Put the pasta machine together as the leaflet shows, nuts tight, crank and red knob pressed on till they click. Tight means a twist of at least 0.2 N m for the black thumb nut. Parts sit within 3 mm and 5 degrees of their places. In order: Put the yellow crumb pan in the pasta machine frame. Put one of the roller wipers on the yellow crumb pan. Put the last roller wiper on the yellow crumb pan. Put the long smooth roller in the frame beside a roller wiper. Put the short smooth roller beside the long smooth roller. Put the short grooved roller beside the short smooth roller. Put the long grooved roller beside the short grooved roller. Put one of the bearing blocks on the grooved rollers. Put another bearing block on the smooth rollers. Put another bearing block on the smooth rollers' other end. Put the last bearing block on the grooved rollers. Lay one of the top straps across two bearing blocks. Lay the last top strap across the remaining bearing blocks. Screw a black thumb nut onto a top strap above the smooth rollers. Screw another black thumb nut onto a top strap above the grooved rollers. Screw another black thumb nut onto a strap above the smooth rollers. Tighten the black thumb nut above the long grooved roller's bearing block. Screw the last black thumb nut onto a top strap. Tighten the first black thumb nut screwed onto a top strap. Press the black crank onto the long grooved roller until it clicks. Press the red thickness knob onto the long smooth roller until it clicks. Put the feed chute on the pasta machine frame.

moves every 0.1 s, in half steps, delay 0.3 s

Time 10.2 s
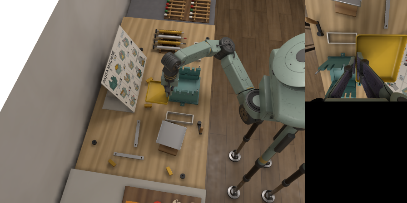C558 R529802459499600500401499517002e602771504

R584494569e610492510
R584492569e605504507
R581498567e604498497
R572522559e598508496
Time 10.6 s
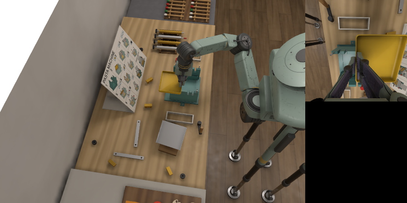C558 R547801474500600500401500517002e625770509

R558544547e583514494
R532556528e559504491
R513552510e531504495
R503532502
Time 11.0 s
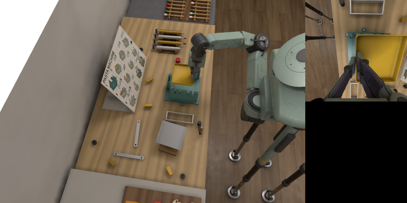C558 R563805486500600500401500517002e646772508

hold
hold
hold
hold
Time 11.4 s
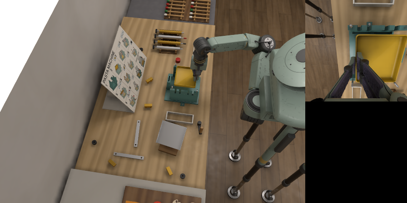C558 R565812488500600500401500517002e650773508

hold
R500500500
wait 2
R501502498
R502504497
R501508498499500502500
R500512500
R500520500
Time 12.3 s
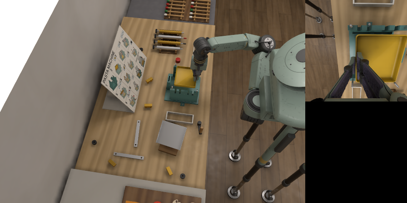C558 R565813488500600500401500517002e650773508

R500528500
R500538500
R500546500
R500552500
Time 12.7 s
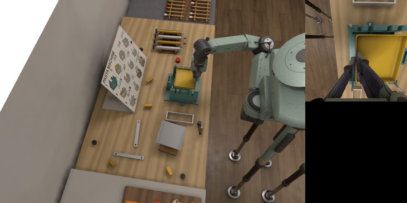C558 R565817487500600500401500517002e651775508

R500556500
R500552500
R500544500
R500534500
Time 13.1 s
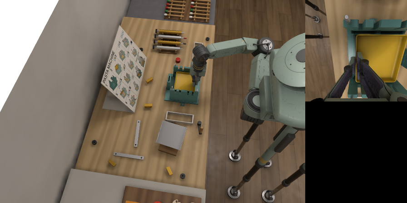C558 R565828487500600499401500517002e651781510

R500528500
R500518500
R500512500
R500506500
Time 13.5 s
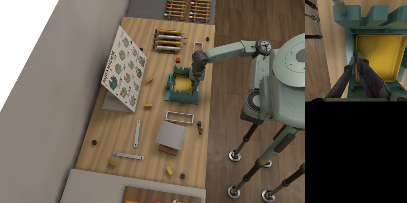C558 R565836488500600500401500517002e652785511

hold
hold
R500500500500500500510
R500500500500500500509
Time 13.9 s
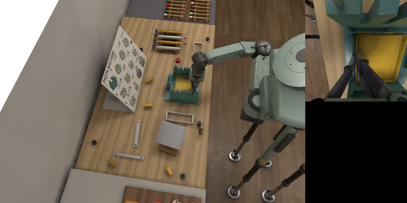C558 R565838487499600500401499517002e652786511

hold
hold
hold
hold
hold
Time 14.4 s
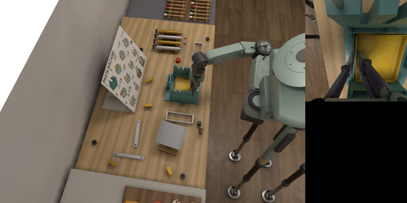C558 R564838487499600500401499517015e652786511

hold
R500480500500498500500
R501454498500496500500
R499430495500492500500
R496418491501486498500
R490412478500480500500
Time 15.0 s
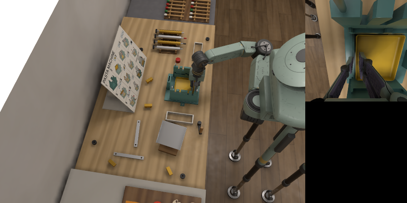C558 R565833487499600500401499515015e652784511

R483410462500476500505e465452493
R475424445500476500500e451450492
R467436431500474500500
R462456419500472500500
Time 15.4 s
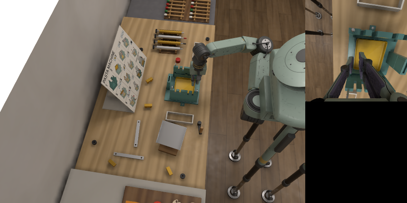C558 R563815483499600500400499502015e647775509

R459470413500472500500
R459484410498474499500
R460492408498476499500
R459496410500476500500e418472477
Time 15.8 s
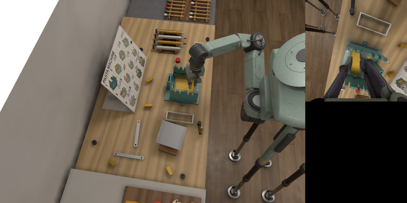C558 R555804466499600501402499481020e632766507

R458496407500476500500e406490478
R458498407499476502500e394508478
R455498408499476502500
R459498410500476500500
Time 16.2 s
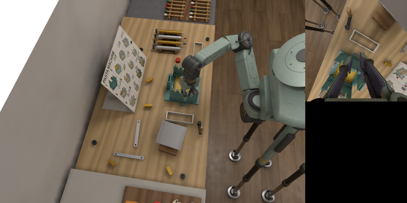C558 R546802446500600501407500464020e612762503

R463496415500478500500e414502457
R466498428499482502500e418520465
R475498445497486501500e438518472
R485498470497492501500
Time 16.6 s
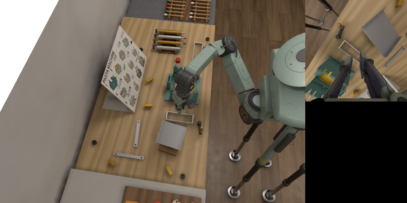C558 R537802426500600501415501448020e591762495

R496500491
hold
hold
hold
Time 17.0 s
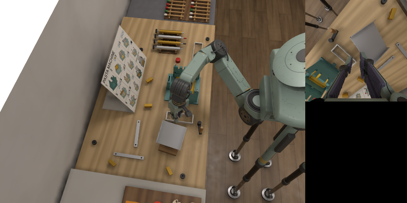C558 R533802419500600500418500442020e583764491

B499498500
B498494500
B497490500
B497486499
B496482499
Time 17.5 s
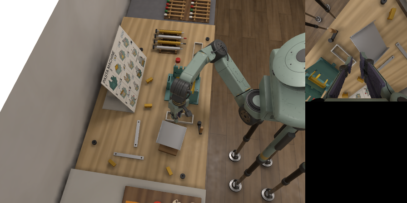C558 R534802419500600500418500442020e583764492

B495478500
B494474500
B494471499
B493468499
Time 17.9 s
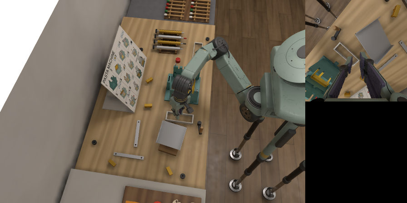C558 R536802426500600500418500443020e586764499

B492465499
B491463499
B491460499
B491459499
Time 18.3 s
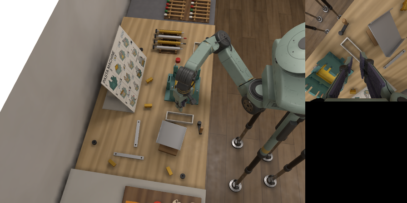C558 R541802438500600500418500443020e592764512

B490457499
B490457499
B490456499
B490456499
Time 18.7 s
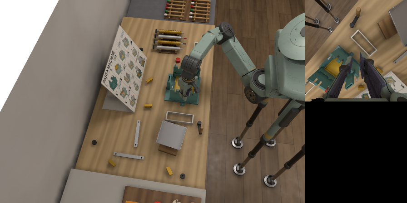C558 R548802455500600500418500443020e599764529

B490456499
B490457499
B490457499
B491459499
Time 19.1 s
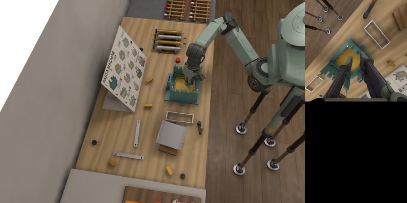C558 R556802474500600500418500443020e607764548

B491460499
B491462500
B492466500
B493468499
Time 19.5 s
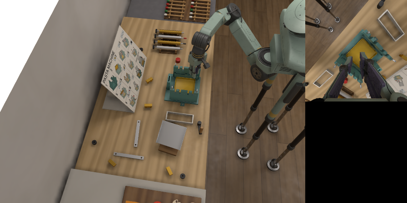C558 R563802491500600500417500444020e614764565

B494471499
B494474499
B495478500
B496482500
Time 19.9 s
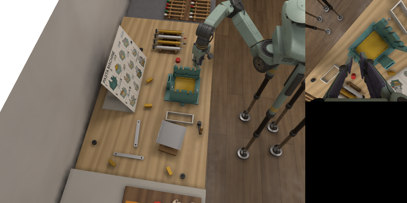C558 R569802506500600499417500444020e620764579

B497486500
B497489499
B498494499
hold
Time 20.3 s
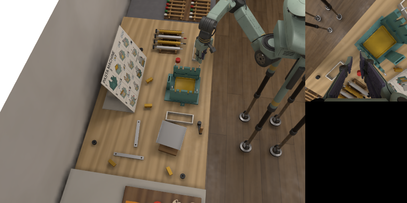C558 R572802515500600499417500444020e623764587

hold
hold
hold
hold
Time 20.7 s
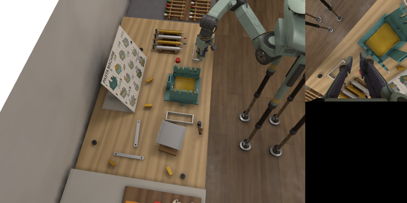C558 R574802517500600500417500444020e624764588

R498500496
R490502478500494500500
R478506454500486500500
R468510429500480500500
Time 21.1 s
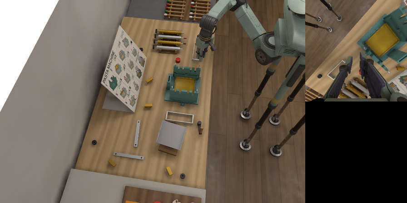C558 R573802517500600500417500444020e624764588

R461510414500476500500
R458510407500474500500
R459510405499474502500
R456512402499472502500
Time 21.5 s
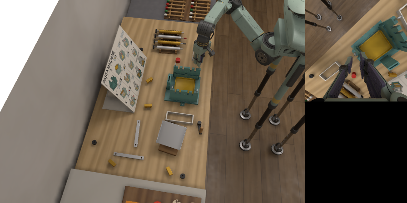C558 R567803503500600500426500433020e612764578

R455512403499474502500
R456512406499474502500
R455510403499472502500
R455512403499472502500
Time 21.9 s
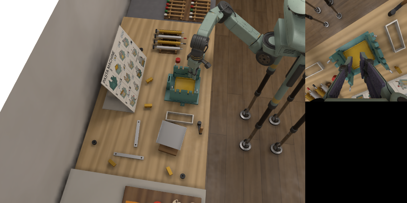C558 R558806482501600500440500420020e598765560

R456518406499472502500
R459532410499472502500
R462548419499472502500
R471568436499474502500
